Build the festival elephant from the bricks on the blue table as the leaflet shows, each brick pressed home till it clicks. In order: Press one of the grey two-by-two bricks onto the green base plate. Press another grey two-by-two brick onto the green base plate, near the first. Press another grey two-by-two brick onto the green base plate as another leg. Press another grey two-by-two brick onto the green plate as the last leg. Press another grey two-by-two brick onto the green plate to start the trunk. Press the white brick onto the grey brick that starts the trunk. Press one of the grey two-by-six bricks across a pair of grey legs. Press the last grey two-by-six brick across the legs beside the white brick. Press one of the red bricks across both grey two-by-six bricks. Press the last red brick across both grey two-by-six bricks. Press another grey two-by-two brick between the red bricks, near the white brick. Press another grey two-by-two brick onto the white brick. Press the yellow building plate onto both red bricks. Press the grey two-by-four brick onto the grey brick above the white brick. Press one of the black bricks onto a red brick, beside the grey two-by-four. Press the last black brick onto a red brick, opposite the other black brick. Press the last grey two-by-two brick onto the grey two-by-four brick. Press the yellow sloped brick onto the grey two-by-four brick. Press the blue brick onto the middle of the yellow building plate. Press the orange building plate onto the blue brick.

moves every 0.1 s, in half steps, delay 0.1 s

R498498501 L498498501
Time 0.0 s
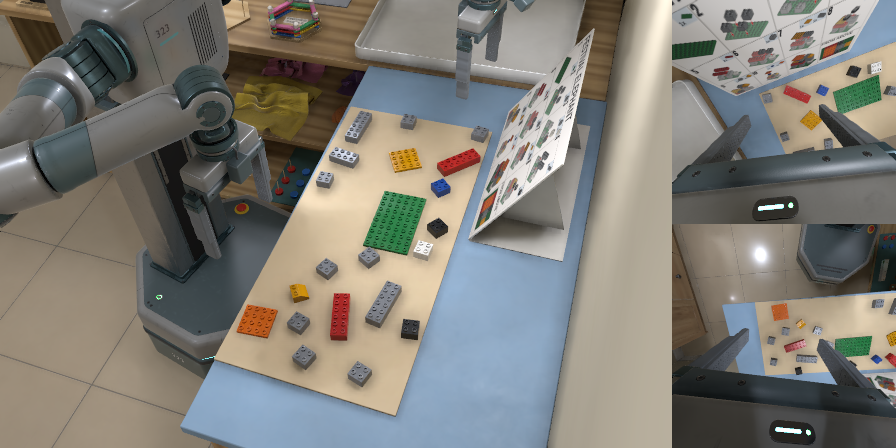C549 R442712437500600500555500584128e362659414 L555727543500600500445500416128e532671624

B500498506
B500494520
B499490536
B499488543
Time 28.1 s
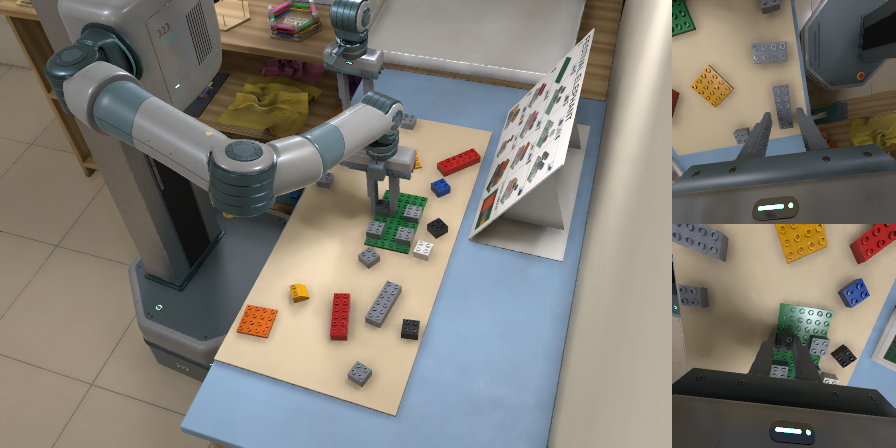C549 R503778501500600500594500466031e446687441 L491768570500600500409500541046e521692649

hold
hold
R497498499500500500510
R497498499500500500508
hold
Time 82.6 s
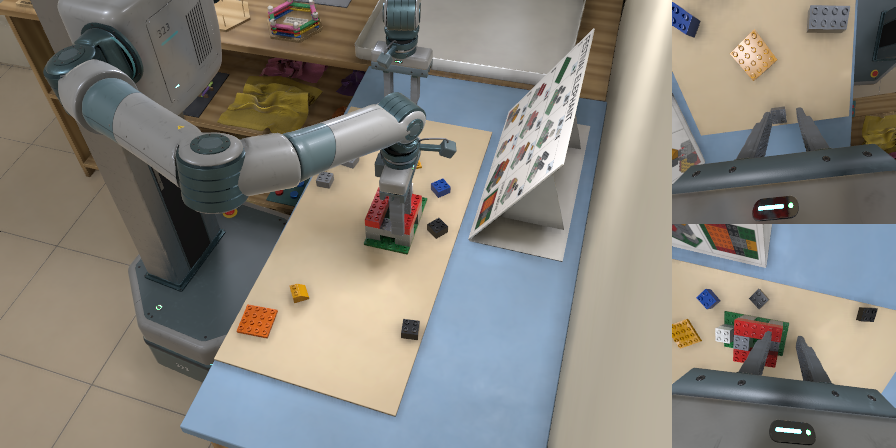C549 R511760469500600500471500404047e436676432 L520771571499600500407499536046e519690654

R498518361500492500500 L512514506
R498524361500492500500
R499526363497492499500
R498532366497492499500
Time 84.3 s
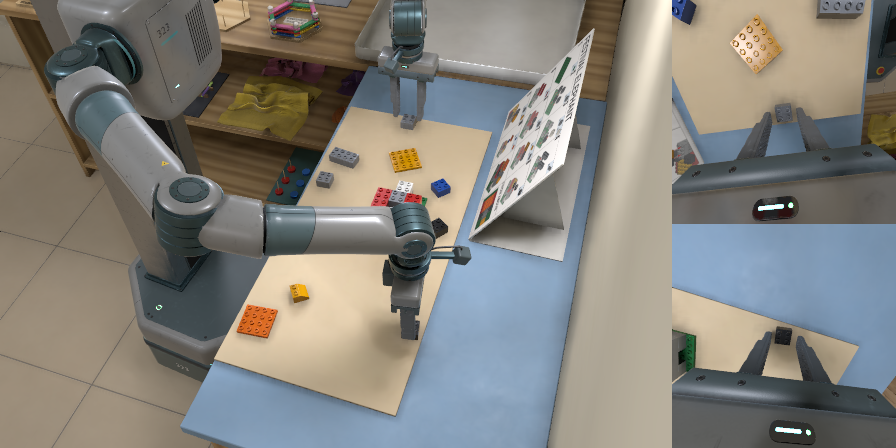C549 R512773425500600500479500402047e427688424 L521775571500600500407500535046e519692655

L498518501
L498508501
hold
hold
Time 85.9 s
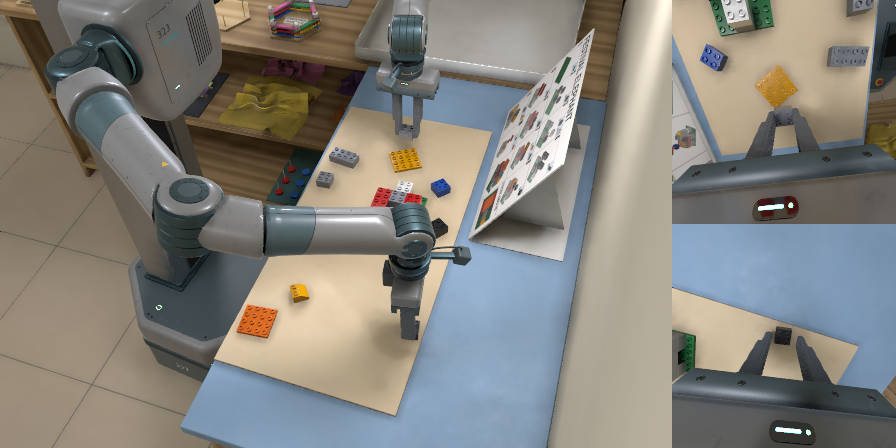C549 R512773424500600500479500402047e427688424 L519770549500600501407499536031e524690636

L485472379
L485476379e499490377
L485482381
L485486381
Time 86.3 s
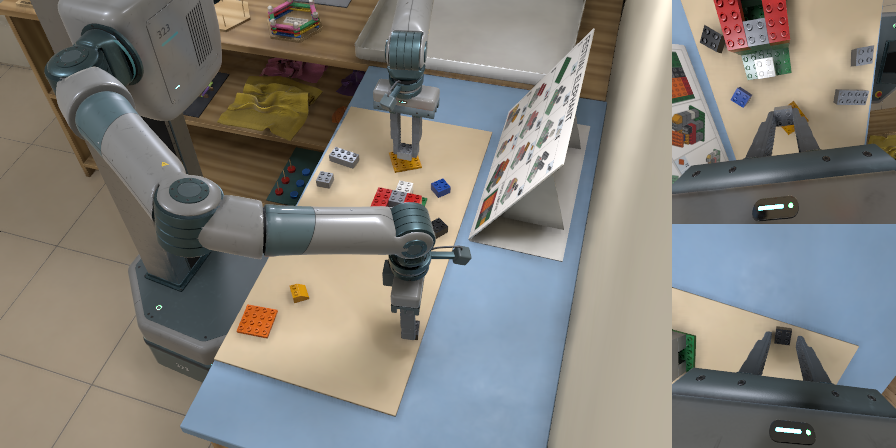C549 R512773425500600500479500402047e427688424 L517765529499600500406499535031e525688615

L486496396
L488506419
L493516448
L497518475
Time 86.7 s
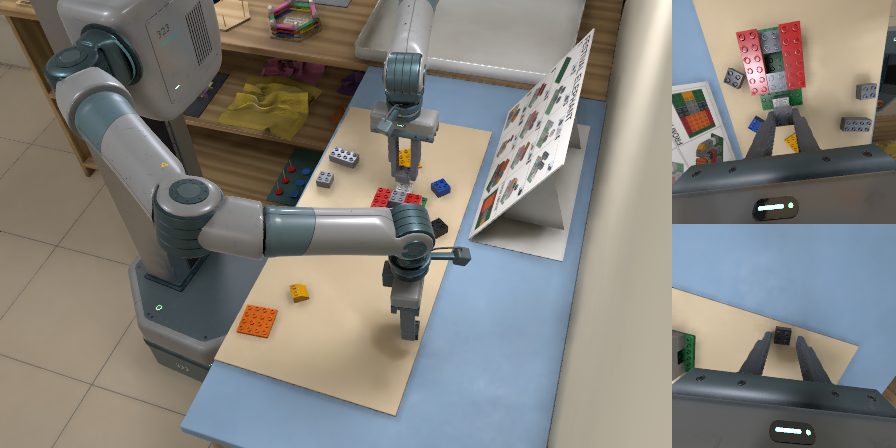C549 R511773424500600500479500402047e427688424 L515765511500600500406499535031e523688597

L499516494
hold
L499502503500498500500
hold
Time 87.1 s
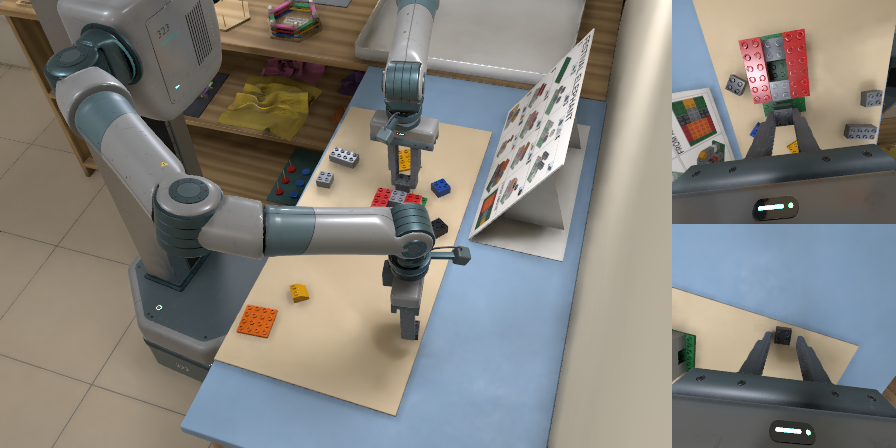C549 R511773424500600500479500402047e427688424 L515767509500600500406500535031e522690594

hold
hold
L497502504
L496500506
L496500506500498500500
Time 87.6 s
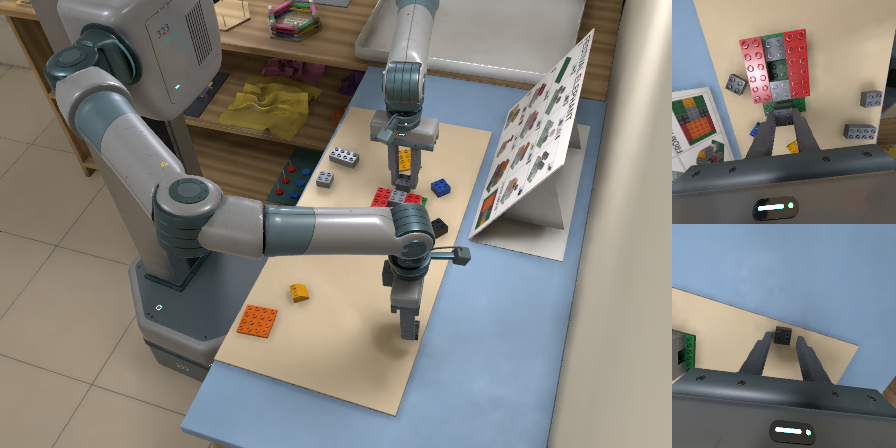C549 R511773424500600500479500402047e427688424 L515767509500600500406500534031e522690593

L496504506
L497512504
L498522501
L498524501
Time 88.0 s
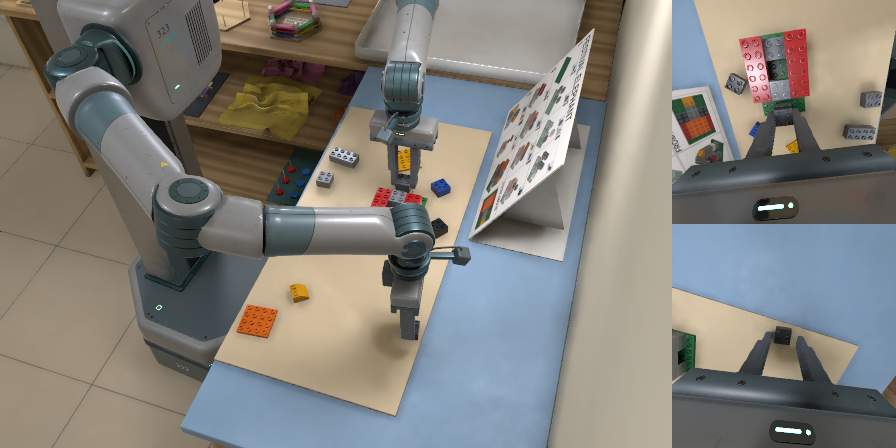C549 R511773424500600500479500402047e427688424 L515767509500600500406500533031e522690594

L498522501
L498516501
L499508503
hold
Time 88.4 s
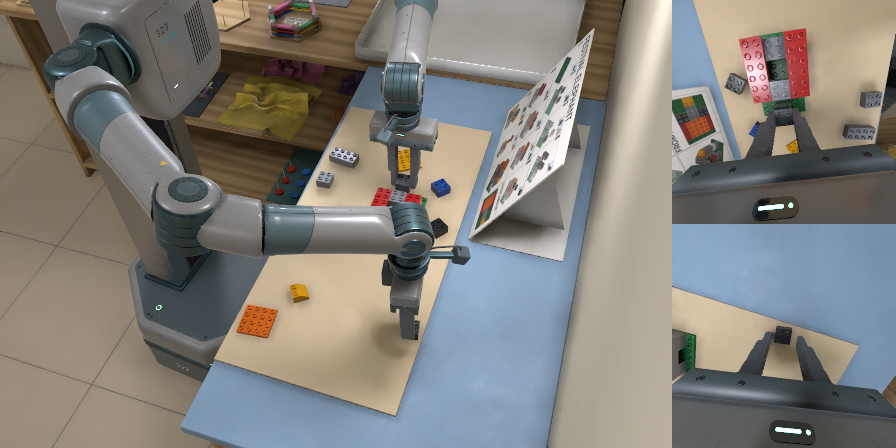C549 R511773425500600500479500402047e428688424 L515767509500600501406500533031e522690593

hold
hold
L498500501e500494500
Re510498506 L498494501e500494500
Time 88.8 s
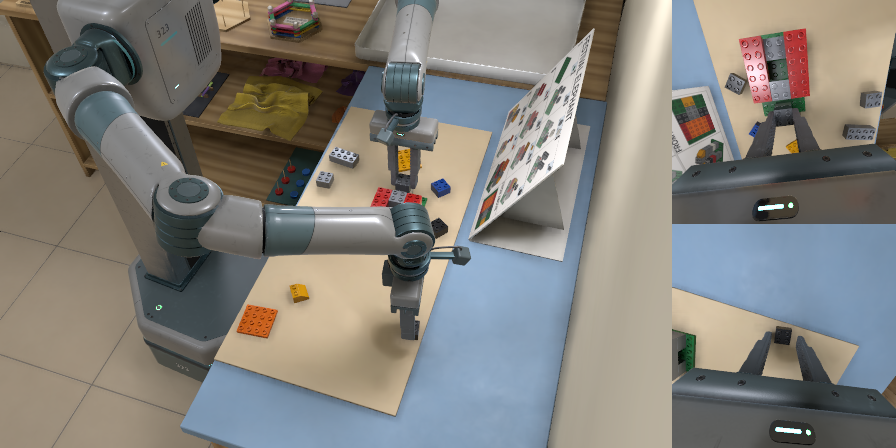C549 R511773424500600500479500402047e427688424 L515767509500600501406500533031e522690593

L498492501
L498490501
hold
L499496503
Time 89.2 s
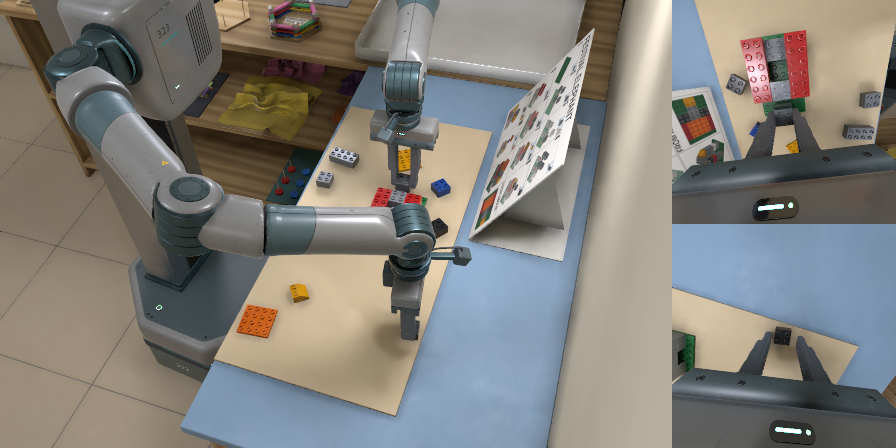C549 R511773424500600500479500402047e427687424 L515767509500600500406500533031e522689593

L499500503
hold
hold
hold
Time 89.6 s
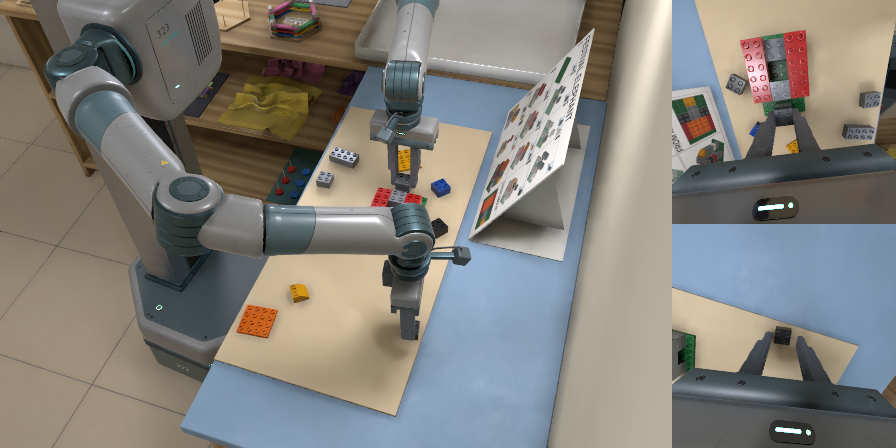C549 R511773424500600500479500402047e427687424 L515767509500600500406500533031e522689593

hold
hold
L500498504
hold
L498498505
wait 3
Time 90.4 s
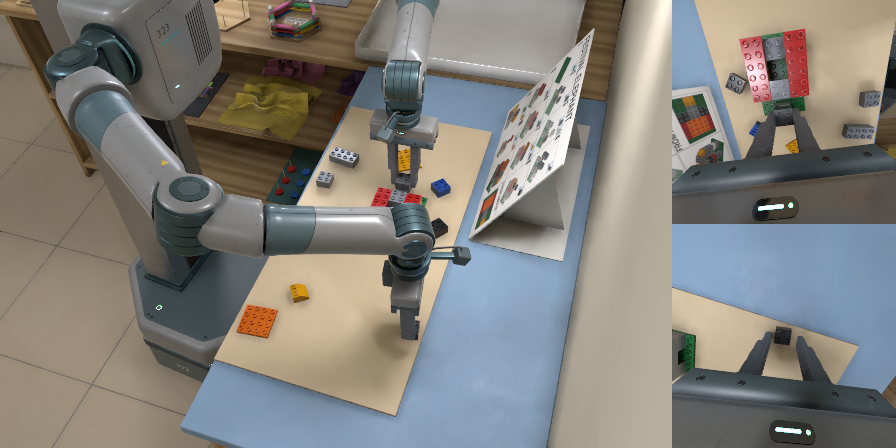C549 R511773424500600500479500402047e427687424 L515767509500600500406500533031e522689594

L499502503
L499506503
L499506503
hold
hold
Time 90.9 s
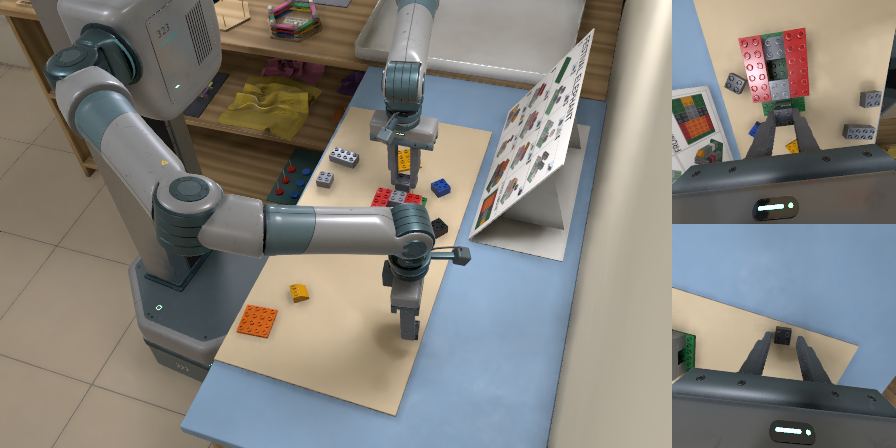C549 R511773424500600500479500402047e427687424 L515768510500600500406500533031e522690594

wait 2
L498500501
L497500499
hold
L497502499
L498512501
L498520501
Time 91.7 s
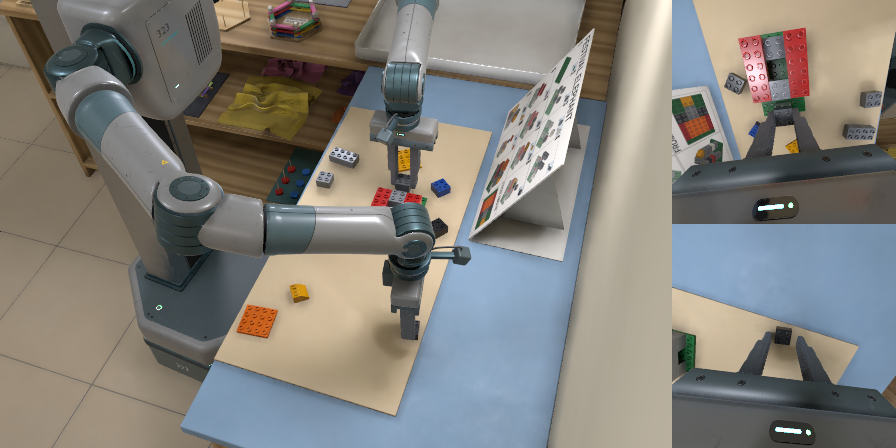C549 R511773425500600500479500402047e427687424 L515768509500600501406500533031e522690593

L499520503
hold
L499508503
L499502503
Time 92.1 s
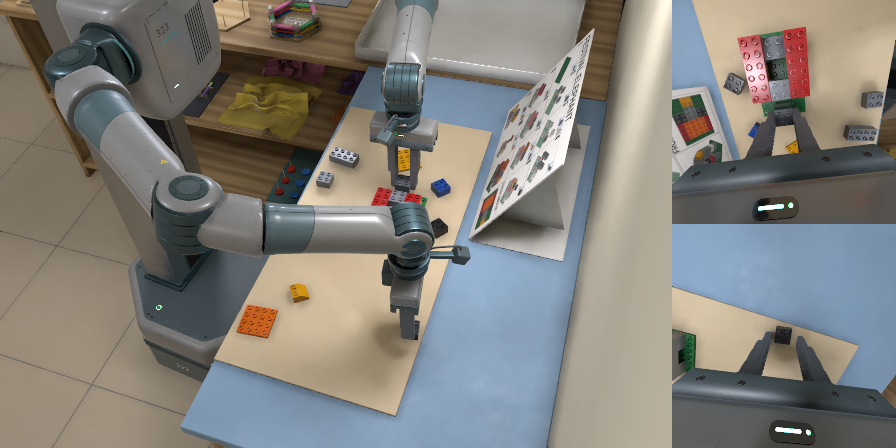C549 R511773425501600500479500402047e428687424 L515768509500600500406500533031e522690594

L498500501
hold
hold
L498500501500500500510
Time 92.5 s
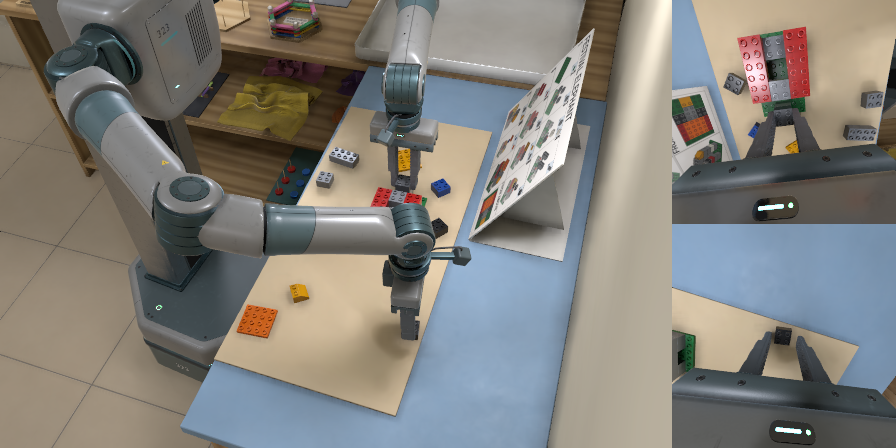C549 R511773424500600500479500402047e428687424 L515768509500600500406500533031e522690594

L498500501500500500508
hold
L499498503
L499494503
L499476503
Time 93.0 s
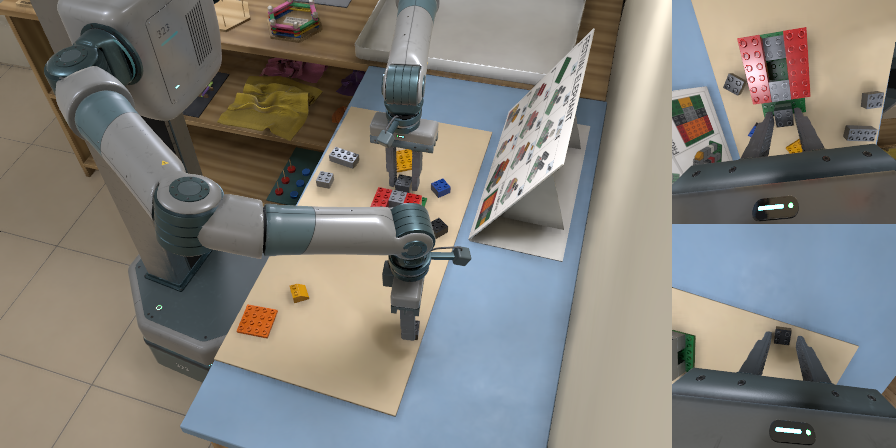C549 R511773424500600500479500402047e427687424 L515769509500600501406500533039e522691593

L499456507
L502450532499486498500
L504458560499474498500e511472557
L505478586500462500500
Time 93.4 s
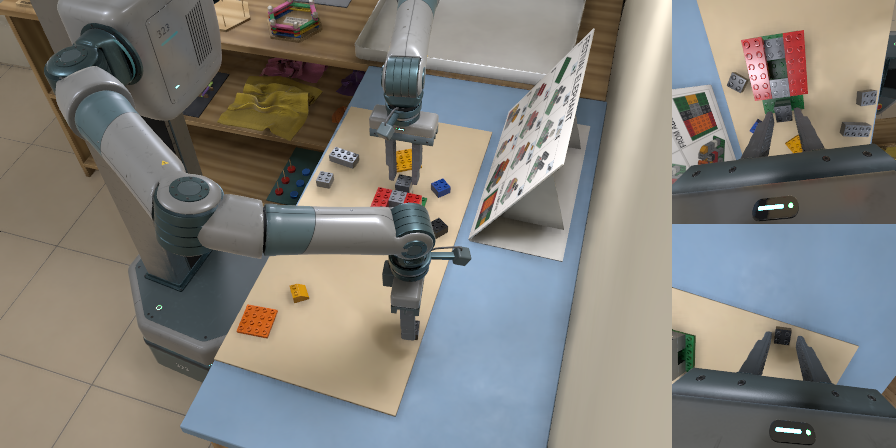C549 R511773424500600500479500402047e427687424 L515762512500600500404500529039e523686598

L505492595499458503540
L506506597501456502500
L505514595501456502500
L505528590500458500500
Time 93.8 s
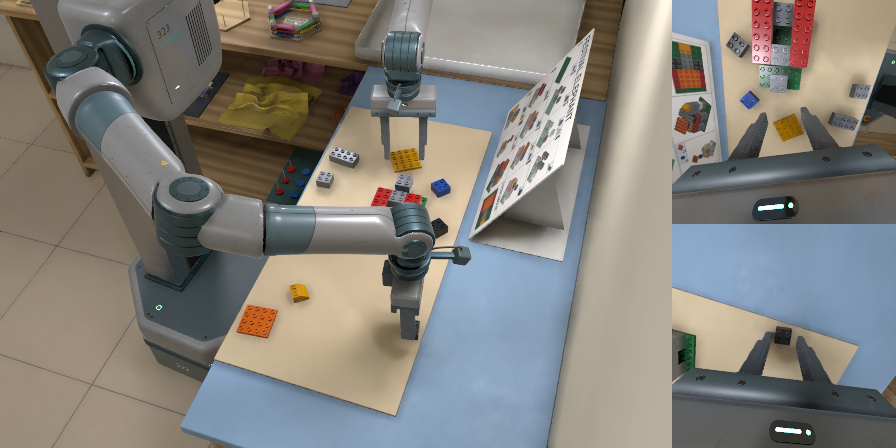C549 R511773425500600500479500402047e427687424 L516761525500600500400500508077e525685610

L505540584500462500500
L503554558500474500500e499528549
L500560533
L498544510
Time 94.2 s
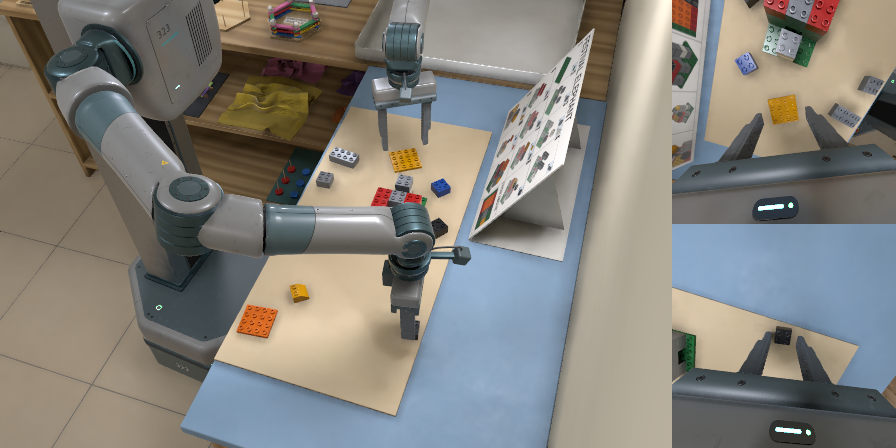C549 R511773425500600500479500402047e427687424 L517767539500600499401500486079e525689624

L499524503
hold
hold
hold
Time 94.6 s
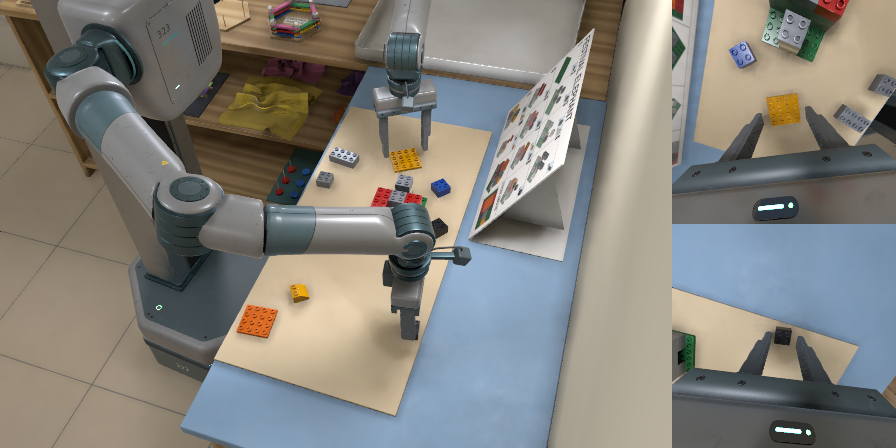C549 R512773424500600500479500402047e427687424 L517773540500600500401500484079e525692624

hold
hold
L497498499
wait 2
L500498500
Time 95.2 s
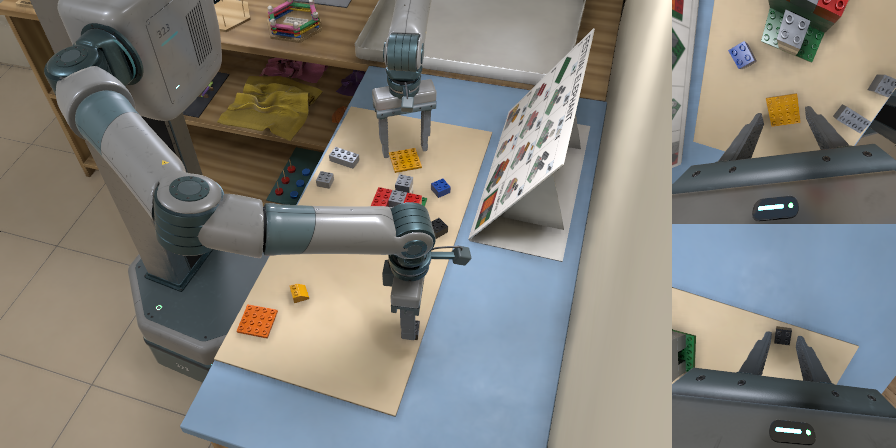C549 R511773424500600500479500402047e427687424 L517773540500600500401500484079e525692624

hold
hold
L498498501
L498510501
L497532504500498500500
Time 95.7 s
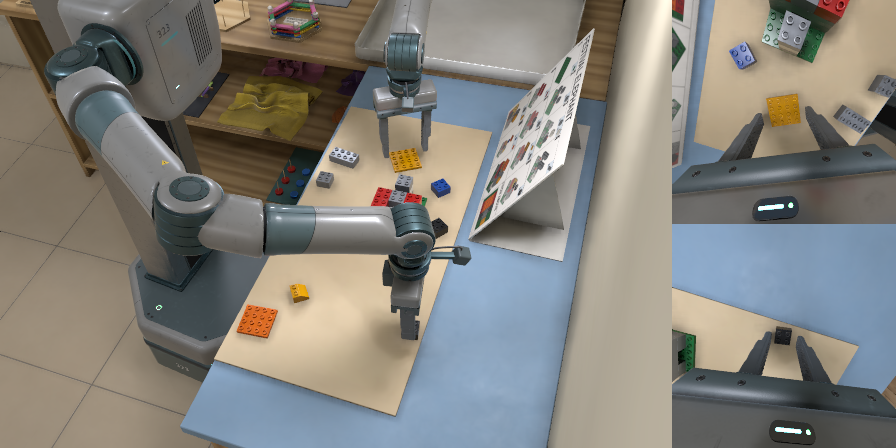C549 R511773424500600500479500402047e427687424 L517773540500600500401500484079e525692624

L497544504
L499536503
L499520503
hold
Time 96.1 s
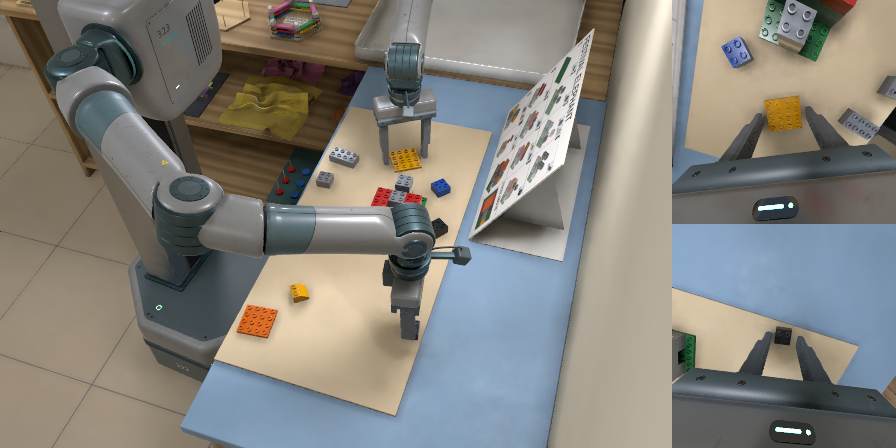C549 R512773424500600500479500402047e427687424 L517780540500600500401500483079e525696624

L498502501
hold
L498500501500500500460
L498498501500500500460
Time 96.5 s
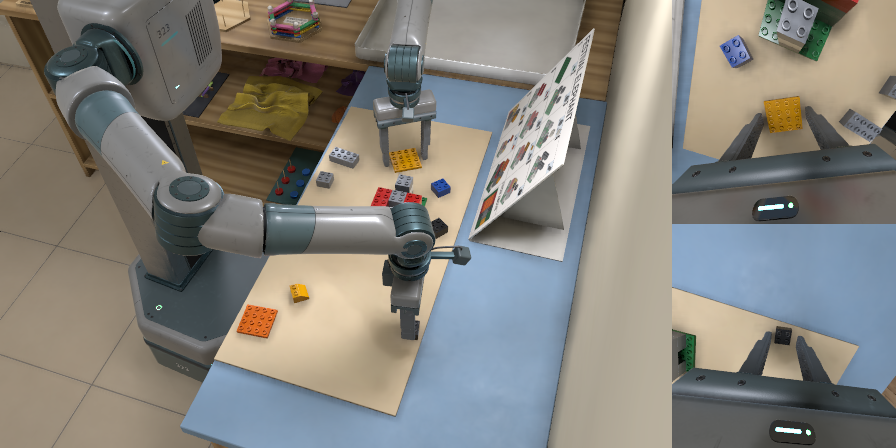C549 R511773424500600500479500402047e427687424 L517780540500600500401500483063e525696624

L498498501500500500460
L498498501500500500490
L498478501500500500490
L499440503500500500490
L496408486500504500500e503448488
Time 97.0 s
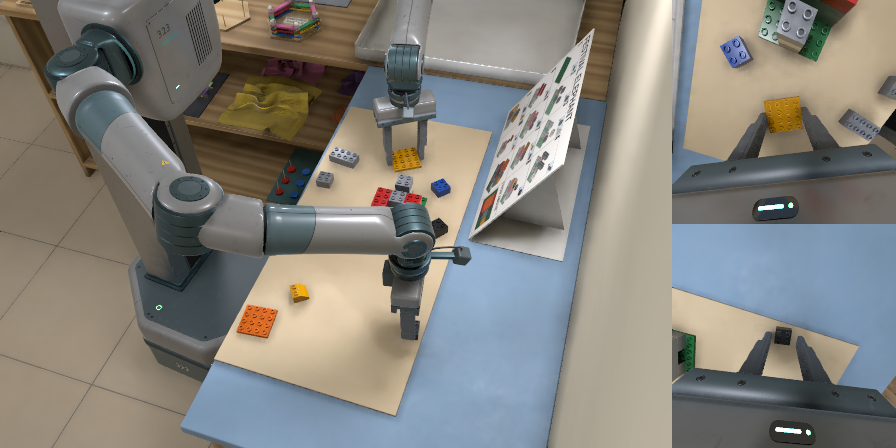C549 R512773424500600500479500402047e427687424 L517777540500600500401500483063e525695624

L490398460500512500500e504442458
Re506504504 L483408426500522500500e501448422
L477428400502528499500e497466395
L476446383500532500500e491474383
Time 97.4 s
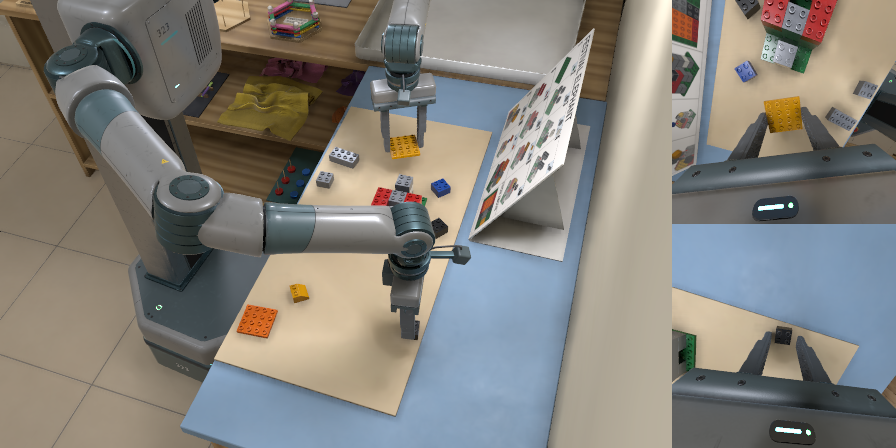C549 R511773425500600500479500402047e427687424 L516763533500600500400500491063e525687619

L474462375500534500500
L474474375500534500500
L473480373499534498500
L471492374497534499500
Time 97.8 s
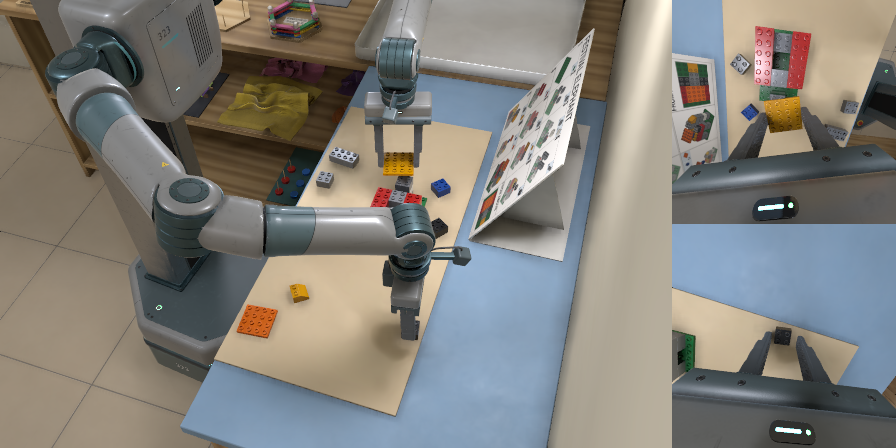C549 R512773424500600500479500402047e427688424 L512757511499600501401499511063e523683598

L472506376497534499500e459508376
L476522394497530499500
L484534424497522499500
L490540456497514499500
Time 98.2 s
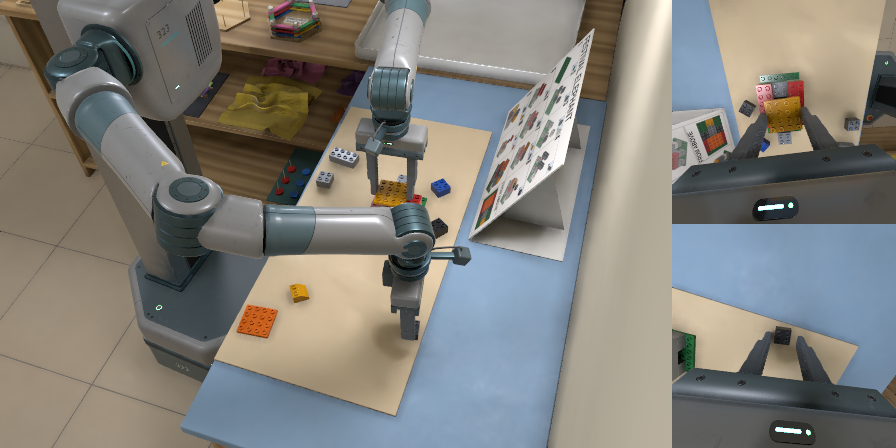C549 R511773424500600500479500402047e427687424 L507759489499600501405499531063e515685574

L496534482
L500522496
hold
hold
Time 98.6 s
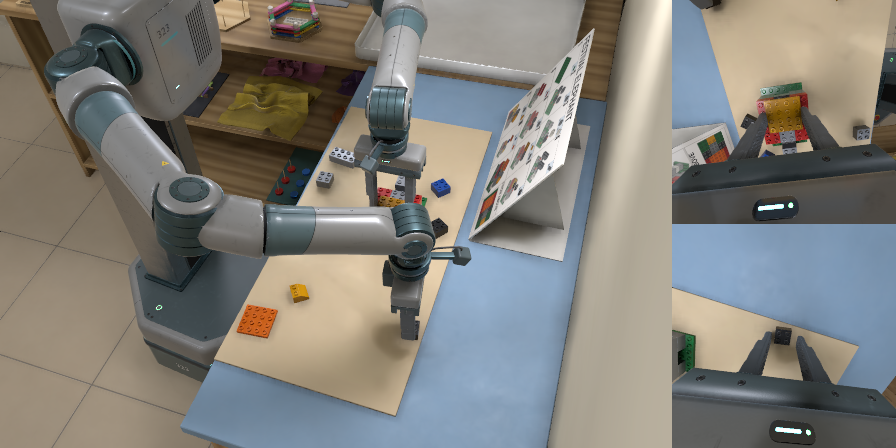C549 R512773424500600500479500402047e427687424 L506763487499600500406499534063e514688571

hold
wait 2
L498510501
L498516501499500498500
L498518501
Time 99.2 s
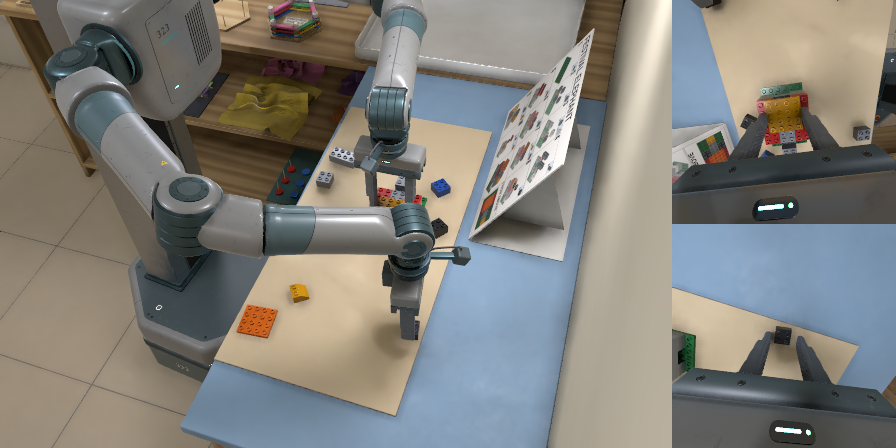C549 R511773424500600500479500402047e427687424 L506764487500600500406500534063e514688571

L498516501
L498510501
L498504501
L498502501
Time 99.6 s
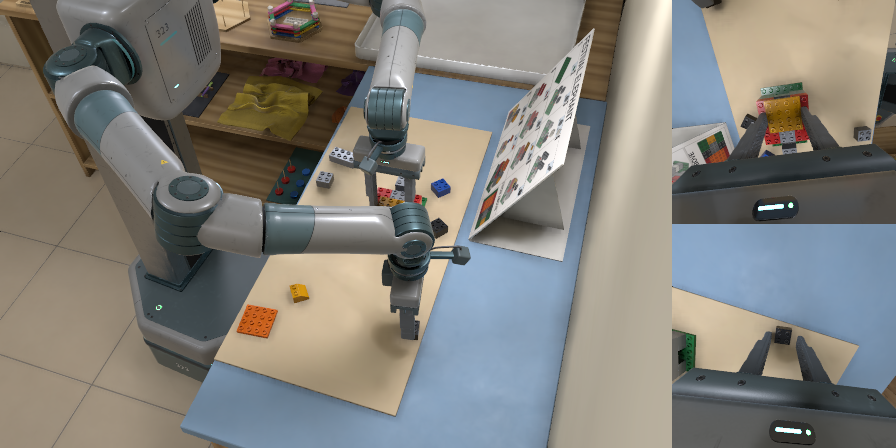C549 R511773425500600500479500402047e428687424 L506764487501600500406500534063e514688571

hold
hold
L498502501500500500510
L498502501500500500507
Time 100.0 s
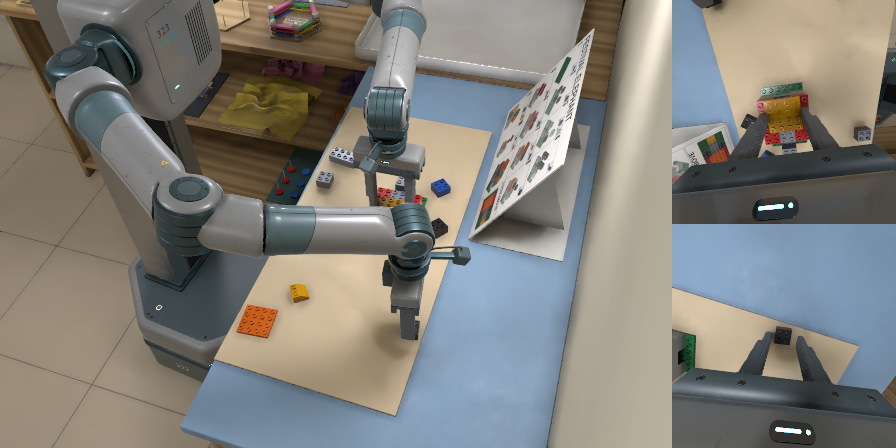C549 R511773424500600500479500402047e427687424 L506764487500600500406500534073e514688571

hold
hold
L499492503
L499478503
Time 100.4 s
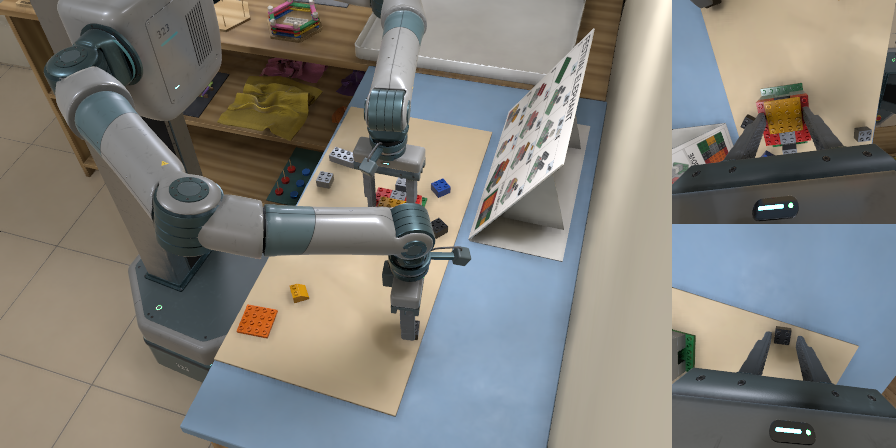C549 R511773424500600500479500402047e427687424 L506764486500600500406500534070e514688571

L500470504
hold
L498488505500500500467
L499498503
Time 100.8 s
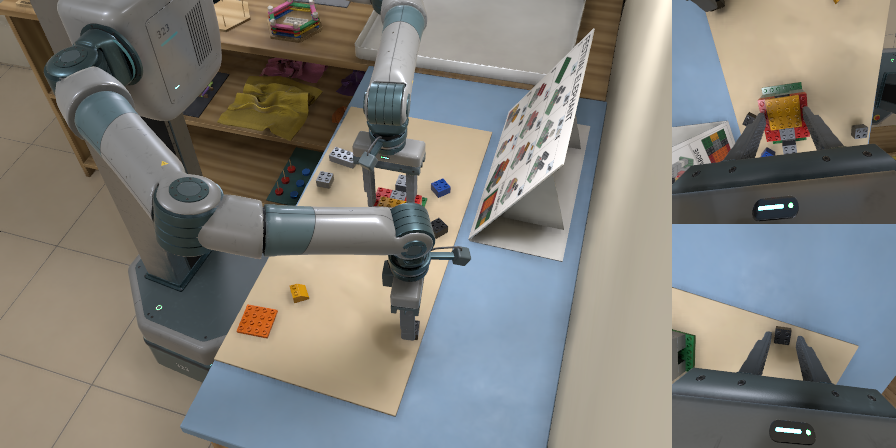C549 R511773424500600500479500402047e427687424 L506761487500600500406500534055e514686571

hold
L499504503
L499508503
L499514503
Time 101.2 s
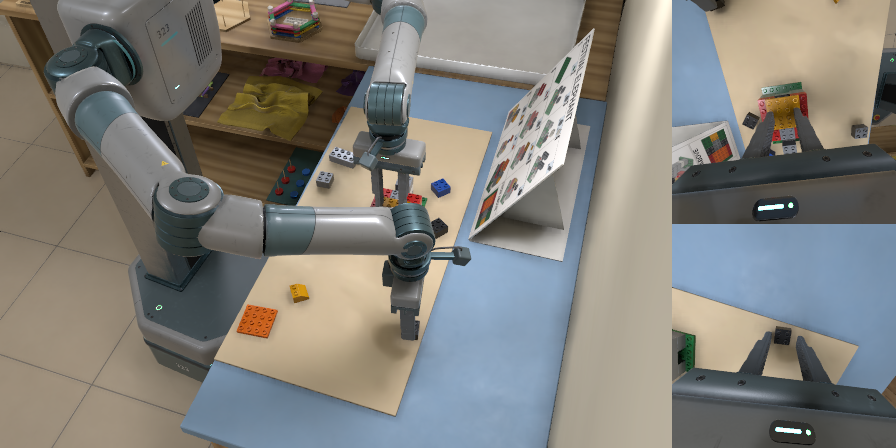C549 R511773424500600500479500402047e427687424 L506761487500600500406500534037e514687571

L499520503
L499526503
L499530503
L499530503
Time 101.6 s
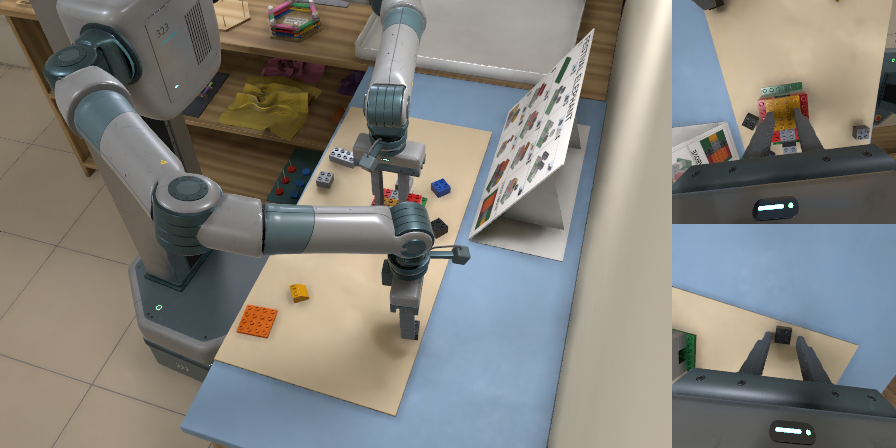C549 R511773425501600500479500402047e427687424 L507762487501600500406501534037e514688571

L499520503
L499508503
L499500503
hold
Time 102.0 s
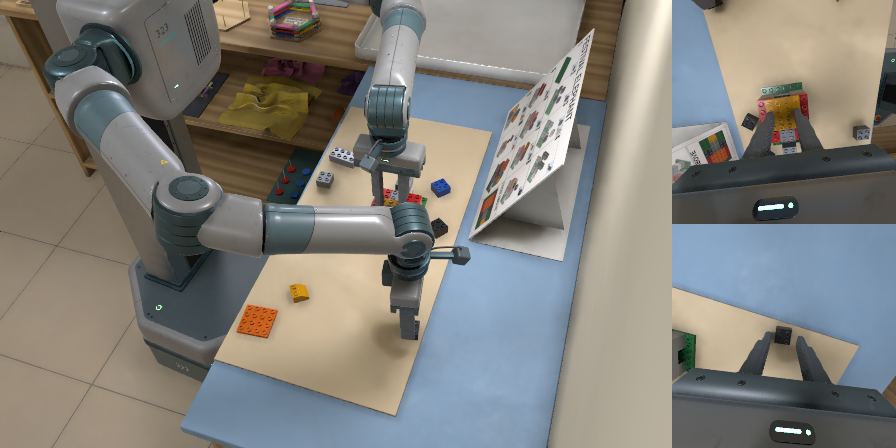C549 R511773424500600500479500402047e428687424 L507763487500600500406500534037e514688571

hold
hold
L499494503
L496488506498498501500e503492501
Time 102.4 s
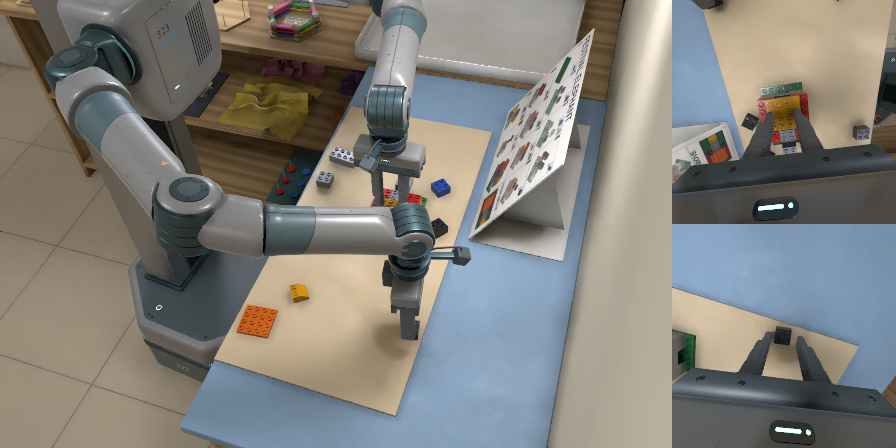C549 R511773424500600500479500402047e427687424 L507763487500600500406500534037e514688571

L489480523498484501500e509484518
L479474545500470500500
L475480563500460500500
L471486569500454500509
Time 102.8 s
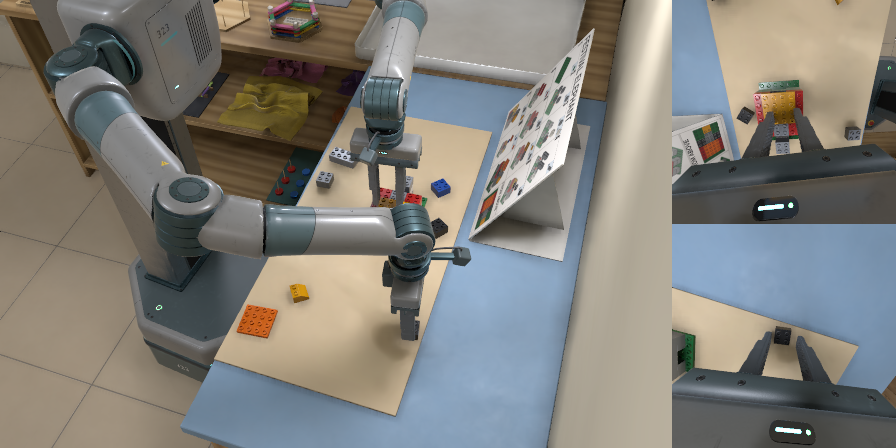C549 R511773424500600500479500402047e427687424 L504759492500600500402500520037e516685576

L472496571500452500500
L469500570501452502500
L469502570501452502500
L469504570501454502500
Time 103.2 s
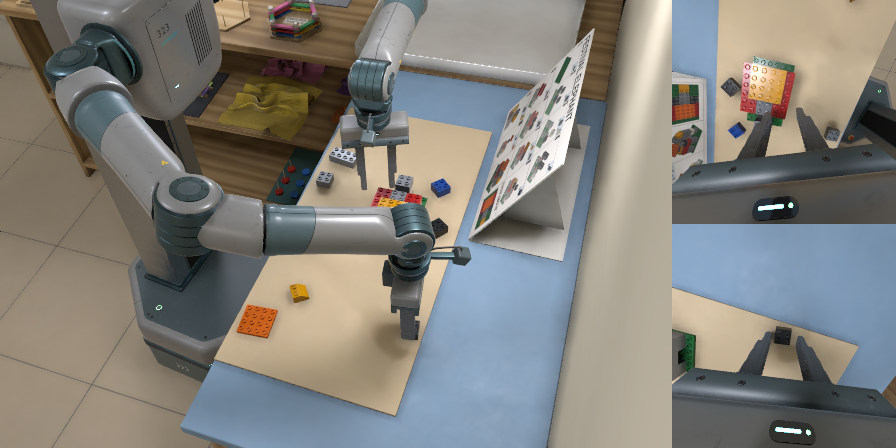C549 R511773424500600500479500402047e427687424 L500759502501600500400501496046e519684584

L469506570501452502500e514502549
L469508570501452502500e513498551
L469508570501452502500e512502548
L469510570501454502500e511504552
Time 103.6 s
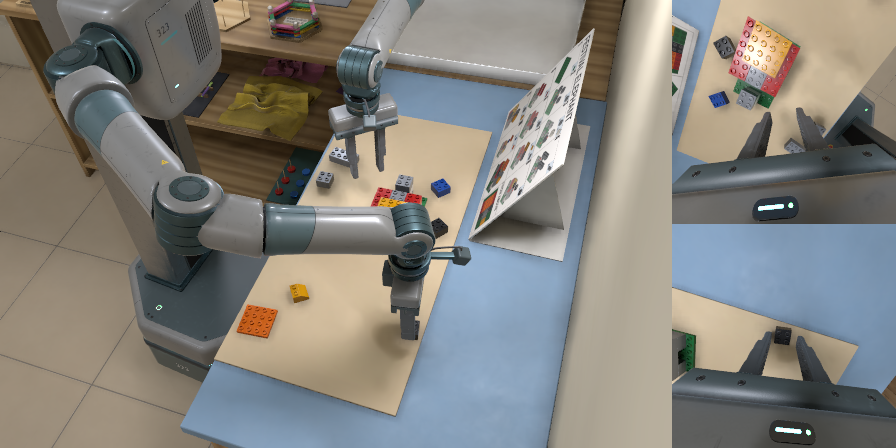C549 R511773424500600500479500402047e427687424 L495760514500600499405500468046e522684593

L469510570501454502500e510506549
L469514570501452502500e510514549
L469512570500452500500e507514548
L470516572500452500500e507518548
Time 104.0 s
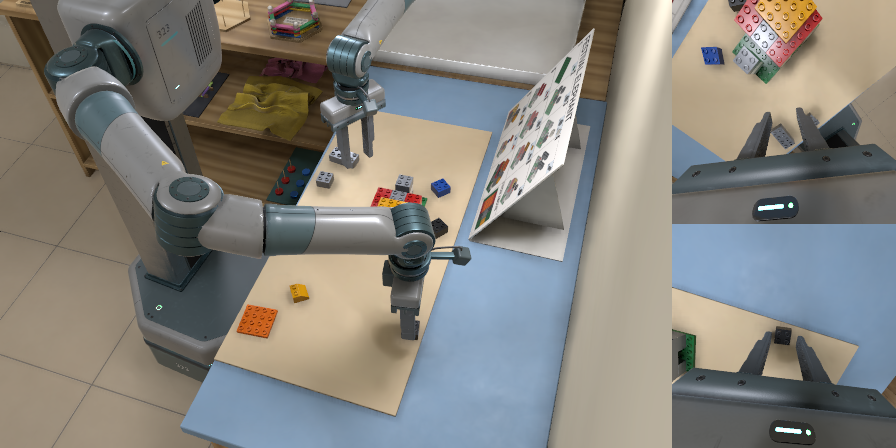C549 R511773424500600500479500402047e428686424 L489762527500600499420500440046e524685604

L469520570500454500500e504516545
L471520569501454502500
L470530567501454502500
L472536562501458502500
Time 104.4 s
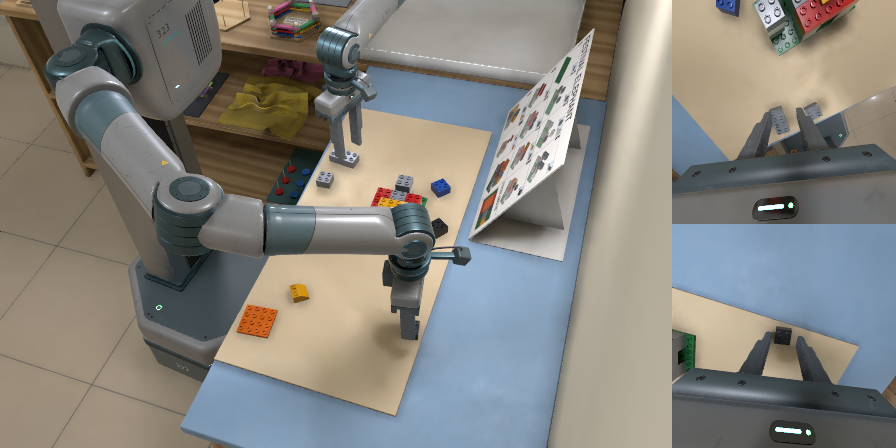C549 R511773424500600500479500402047e427687424 L484766539500600499440500420046e525688612

L480540543501472502500
L491536522500486500500
L497524508
hold
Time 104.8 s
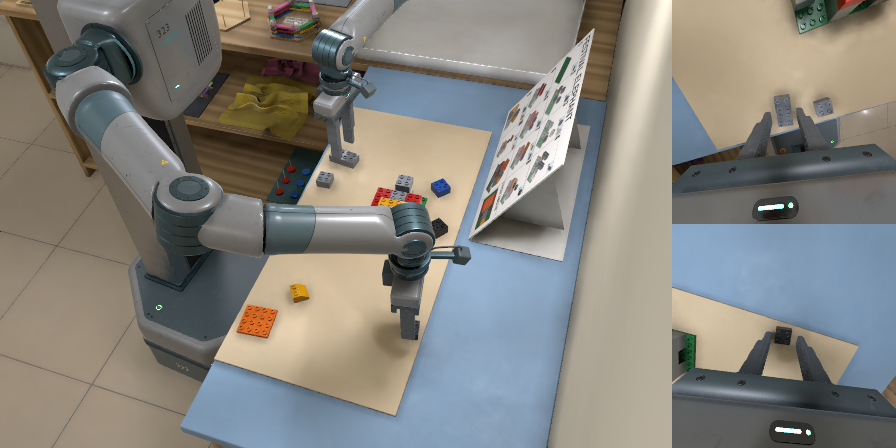C549 R511773424500600500479500402047e427687424 L482773544500600500450500413046e525693616

hold
hold
L498518501
L497534499
L498538501
